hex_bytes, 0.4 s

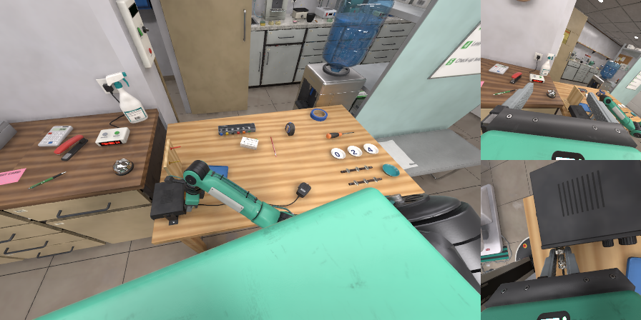R -216 669 259, -31 92 -22, -18 17 97, 18. L -680 309 8, 22 7 97, 96 -21 -21, 110. Base. Head -20 53. Camera 1531, 0 80 60, 100 0 0

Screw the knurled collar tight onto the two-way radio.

800800800800800800BAB800800800800800800000800800800800800
